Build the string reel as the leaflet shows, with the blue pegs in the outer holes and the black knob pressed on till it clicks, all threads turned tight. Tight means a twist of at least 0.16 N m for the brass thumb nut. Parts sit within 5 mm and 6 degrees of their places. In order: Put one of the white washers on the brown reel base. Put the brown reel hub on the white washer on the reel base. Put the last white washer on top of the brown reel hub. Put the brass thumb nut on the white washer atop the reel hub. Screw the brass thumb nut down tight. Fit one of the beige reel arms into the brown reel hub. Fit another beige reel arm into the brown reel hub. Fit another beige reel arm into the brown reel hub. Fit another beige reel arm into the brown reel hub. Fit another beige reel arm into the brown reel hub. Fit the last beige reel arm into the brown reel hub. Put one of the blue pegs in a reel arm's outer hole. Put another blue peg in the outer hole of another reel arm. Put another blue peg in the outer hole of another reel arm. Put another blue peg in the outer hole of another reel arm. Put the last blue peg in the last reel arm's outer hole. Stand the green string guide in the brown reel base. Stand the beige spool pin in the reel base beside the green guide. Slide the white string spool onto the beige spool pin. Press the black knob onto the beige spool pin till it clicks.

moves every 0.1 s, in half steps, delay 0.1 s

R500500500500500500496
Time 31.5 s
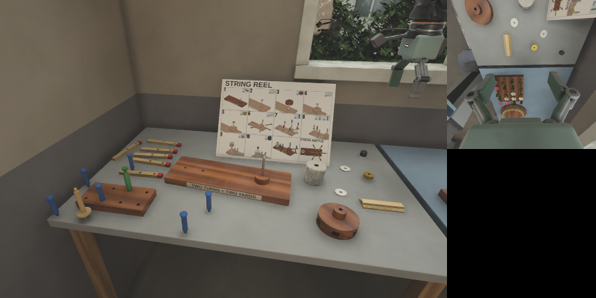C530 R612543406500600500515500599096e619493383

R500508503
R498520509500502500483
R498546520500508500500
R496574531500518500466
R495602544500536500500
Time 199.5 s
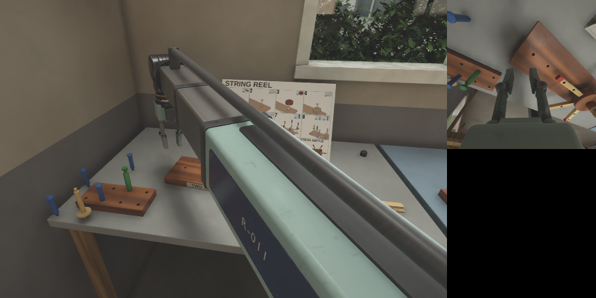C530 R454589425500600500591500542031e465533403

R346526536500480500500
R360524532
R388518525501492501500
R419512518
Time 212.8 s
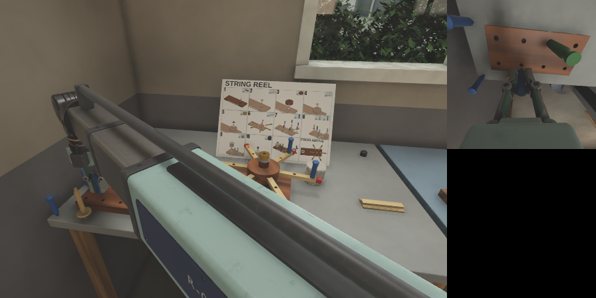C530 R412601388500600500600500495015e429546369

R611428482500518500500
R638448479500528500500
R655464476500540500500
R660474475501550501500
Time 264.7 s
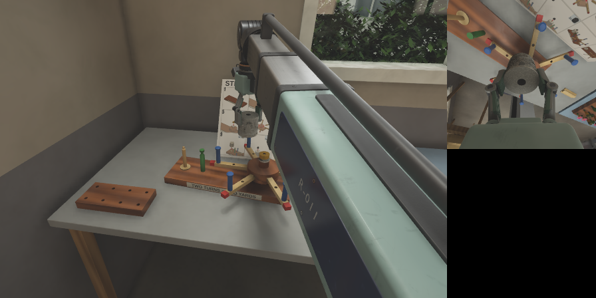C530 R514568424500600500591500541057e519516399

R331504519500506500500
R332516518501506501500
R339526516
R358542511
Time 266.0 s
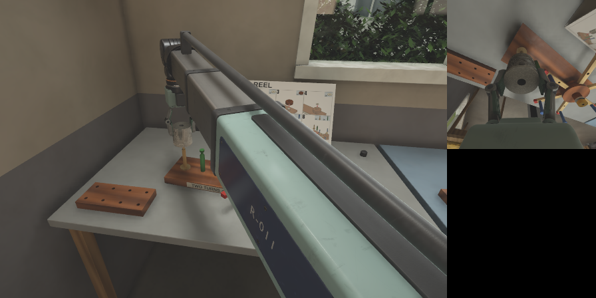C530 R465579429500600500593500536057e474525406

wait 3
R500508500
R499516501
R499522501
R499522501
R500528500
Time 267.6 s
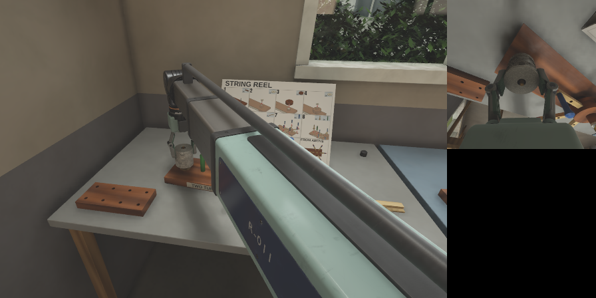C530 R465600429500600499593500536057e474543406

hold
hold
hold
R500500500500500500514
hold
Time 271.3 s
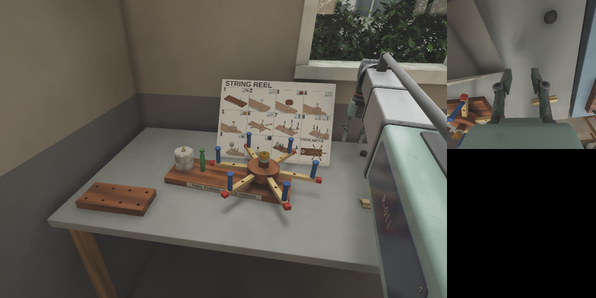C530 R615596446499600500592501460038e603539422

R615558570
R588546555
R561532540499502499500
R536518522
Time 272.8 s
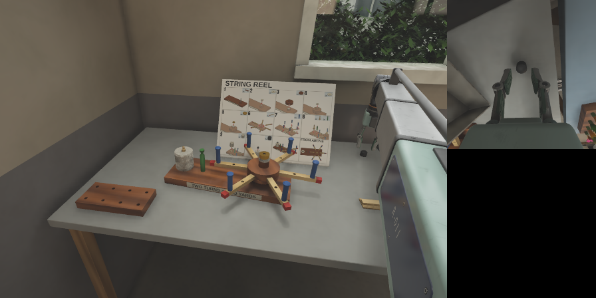C530 R636611459500600500589500455038e625552437

R500538500
R500522500
hold
hold
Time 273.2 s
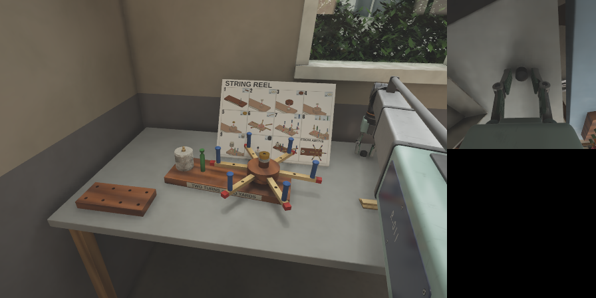C530 R636617459500600500589500455038e625558437

R500500500500500500472
hold
hold
hold
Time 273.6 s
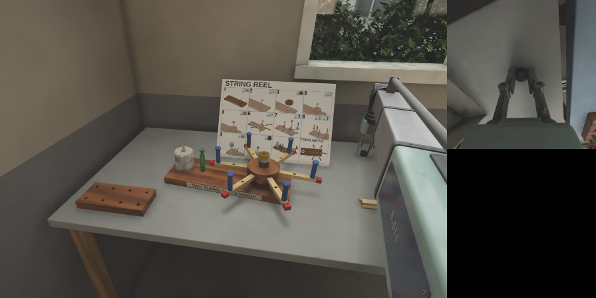C530 R636617459500600500589500455023e625558437

hold
hold
R499484499
R493464496
R470432486500498500500
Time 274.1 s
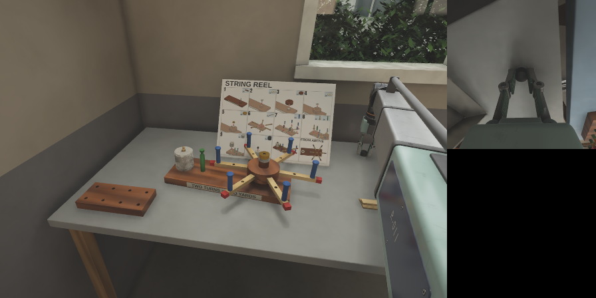C530 R636616459500600500589500455023e625558437

R441410473500496500500
R406400458500492500500
R381402446500490500500
R364410441500484500500
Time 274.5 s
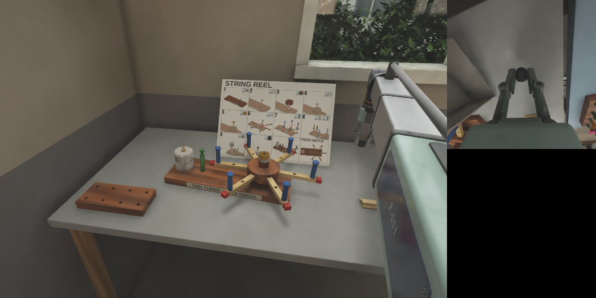C530 R626602454500600500590500457023e618547433

R356420442500480500500
R349432449500476500500
R341444458500474500500
R336456467499472501500
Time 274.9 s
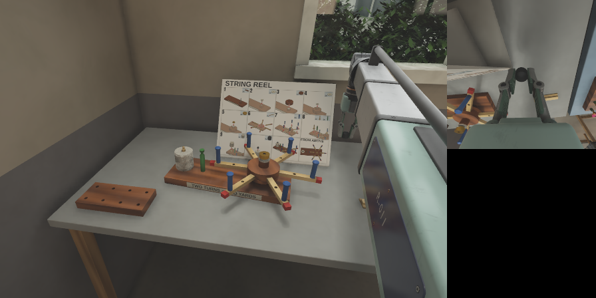C530 R603589445501600500595499468023e597535423

R330464473499470501500
R328470478500468503500
R326476480501468501500
R325482481501470501500
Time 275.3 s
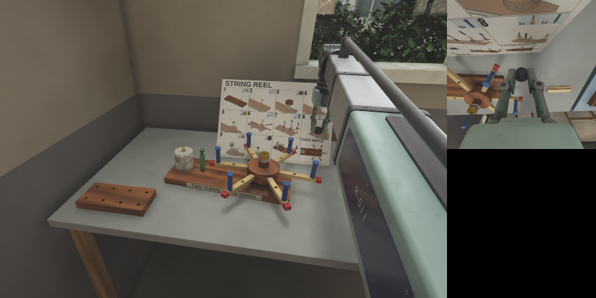C530 R572583441500600500599500486023e567528416

R326490483500470500500
R325496484499470501500
R325500484499470501500
R325504484499470501500
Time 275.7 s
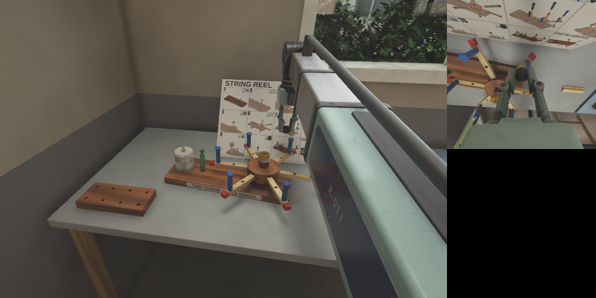C530 R544582438501600500600499503023e542527413

R324506483500470500500
R324508483501470501500
R324508483501470501500
R326508483500472503500
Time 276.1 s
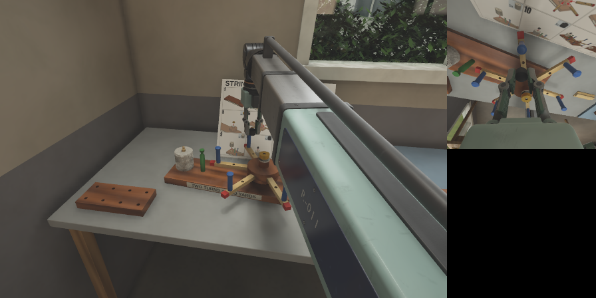C530 R518583435501600500598499518023e523528411

R326508483499474501500
R325508484499478501500
R328508484500482500500
R341508485
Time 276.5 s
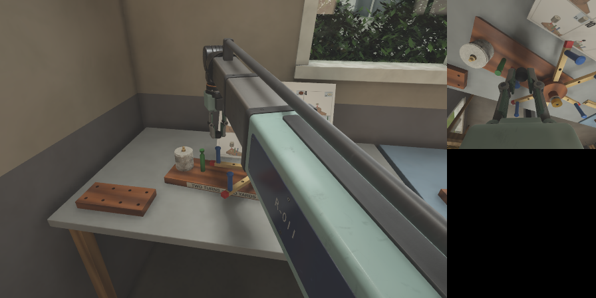C530 R490584433500600500595500532023e499529409

R359506485500492500500
R393506489
R427504493
R460502496500500503500
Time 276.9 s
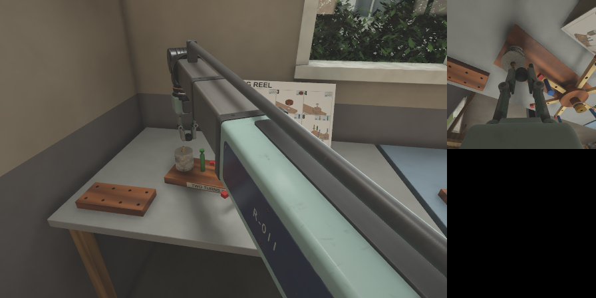C530 R468585431501600500593499536023e478530407

hold
hold
hold
hold
hold
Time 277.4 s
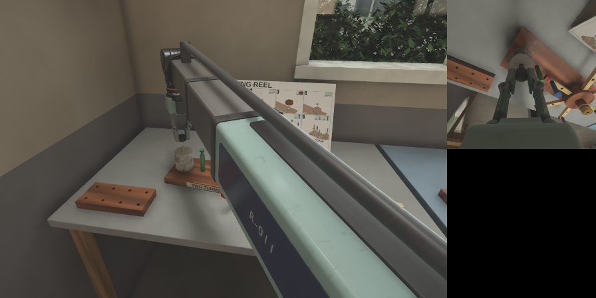C530 R465585430500600500593500536023e474530407

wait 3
R501502499
R501506499
R501510496
R501514496
R503514494
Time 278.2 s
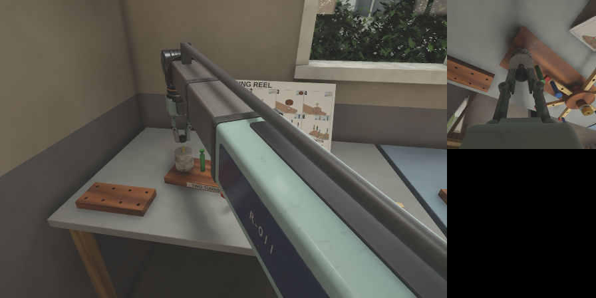C530 R465586430500600500593500536023e474531407

R503514494
R501514496
R501514496
R501514499
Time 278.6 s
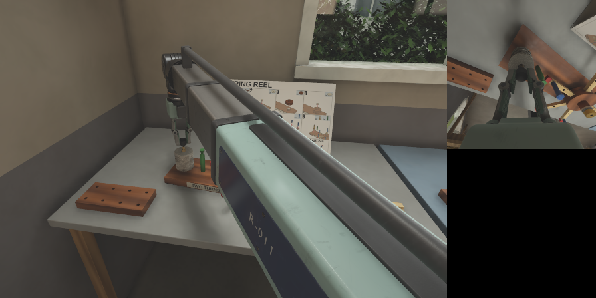C530 R465589429500600500593500536023e474533406

R501514499
R500514500
R500516500
R500512500
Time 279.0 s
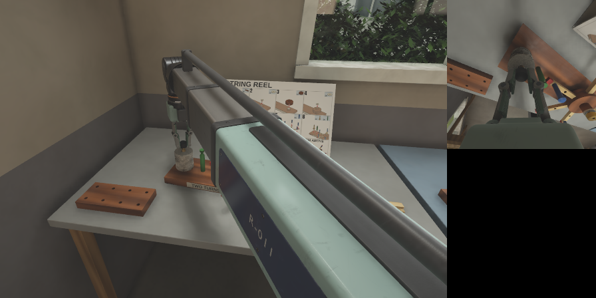C530 R465591429500600500593500536023e475535406

R500508500
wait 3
R500504500
R500506500
R500510500
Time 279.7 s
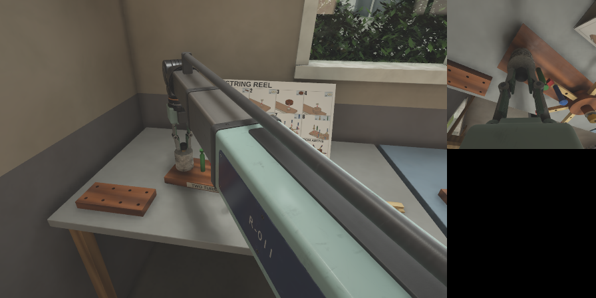C530 R465592429500600500593500536023e475536406

R500512500
R500516500
R500520500
R500522500
R500526500
hold
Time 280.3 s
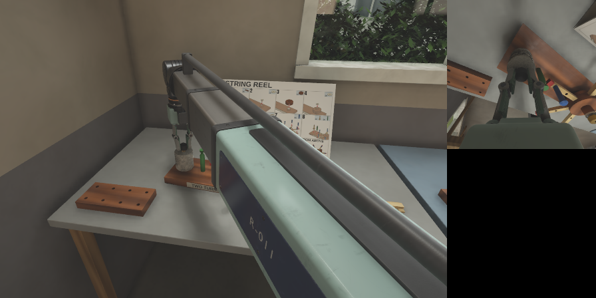C530 R466593429500600501593500536023e475537406

hold
hold
hold
hold
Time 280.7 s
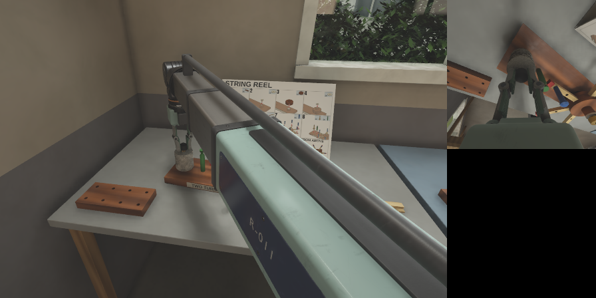C530 R466593429500600501593500536022e475538405

R500508500
R500500500499500499513
hold
R500498500
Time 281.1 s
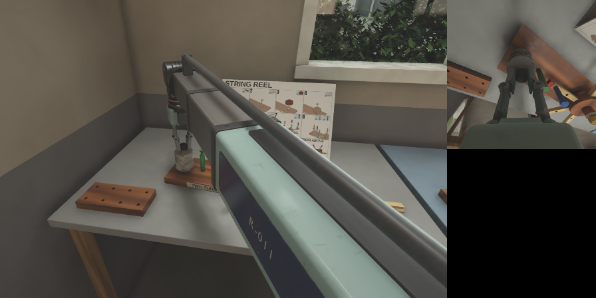C530 R466593429500600500593500536022e475537405

hold
R500496500
R500482500
R500462500500500500506
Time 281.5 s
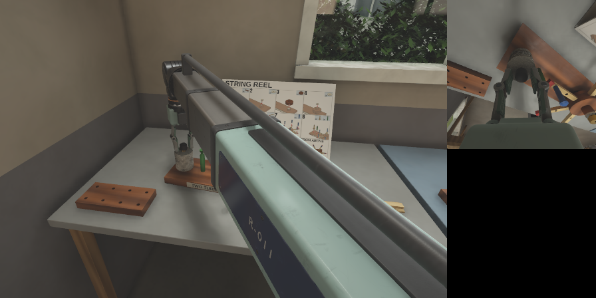C530 R466593429500600500593500536035e474537406

R504426496
R512398487500500500521
R539384460
R568388432500500500518
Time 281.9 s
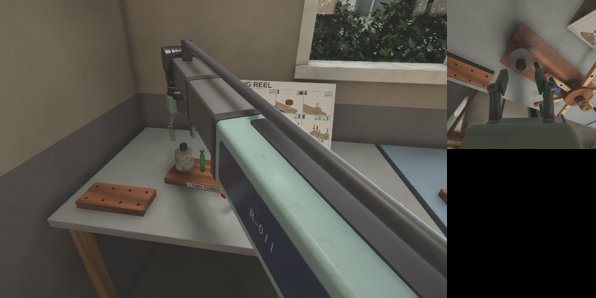C530 R466581428500600500593500536062e475529405

R595402405
R610418392
R608434393
R599446403
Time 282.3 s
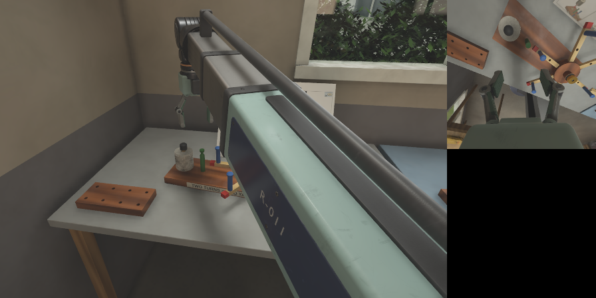C530 R481565413500600500593500536071e487514392

R573462426
R550474448
R527486473
R514494488
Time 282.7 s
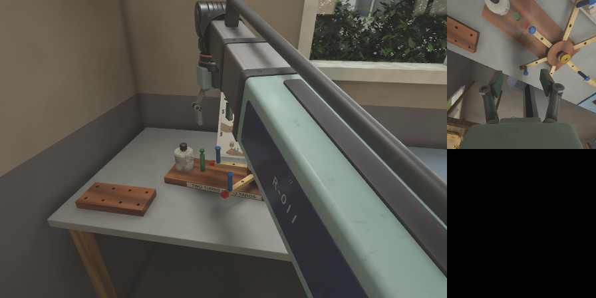C530 R493559401500600500593500536071e499509379

hold
hold
hold
hold
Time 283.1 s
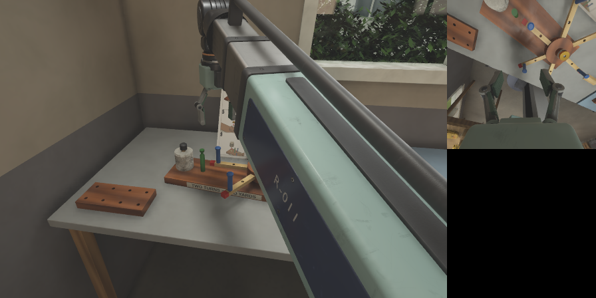C530 R494558400500600500593500536071e500508377

hold
hold
hold
hold
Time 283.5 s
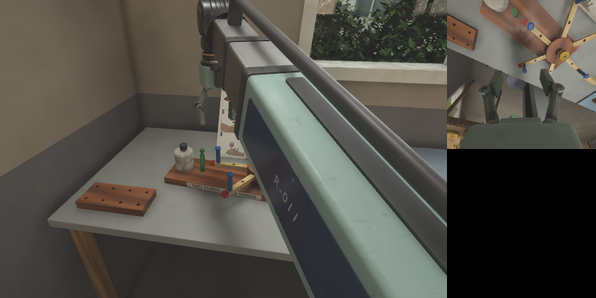C530 R494558401500600500593500536071e500508377

hold
hold
hold
hold
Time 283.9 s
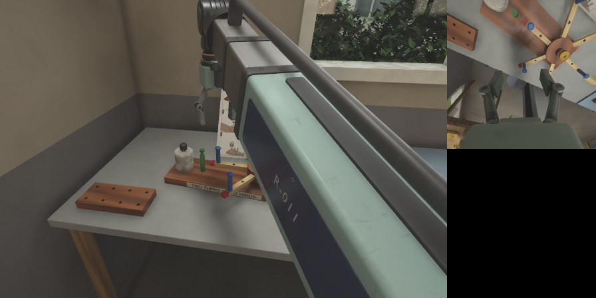C530 R494558401500600500593500536071e500508377

done
